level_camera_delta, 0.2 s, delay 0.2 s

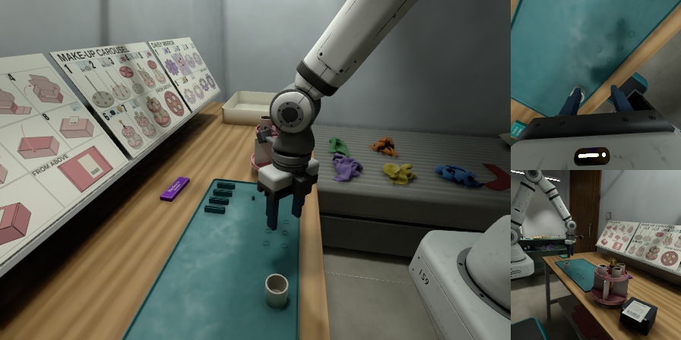R 67 338 403, 0 100 0, 81 0 59, 56. Camera 483, 1 50 87, 100 -2 0

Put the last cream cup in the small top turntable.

R486545427499500500500
